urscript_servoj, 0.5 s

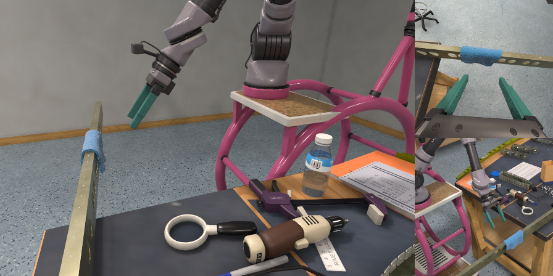R joints -66 38 -47 128 -42 -11 -95, 750 103 1022, 59 -2 -81, -3 -100 0, 72. Camera 801 745 1231, -34 -85 -39, -93 37 1
servoj([-1.1597, 0.6580, -0.8287, 2.2287, -0.7382, -0.1999, -1.6642])
rq_move(24)

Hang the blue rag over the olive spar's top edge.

servoj([-1.2673, 0.5325, -0.8866, 2.2997, -0.7761, -0.1037, -1.6967])
rq_move(0)
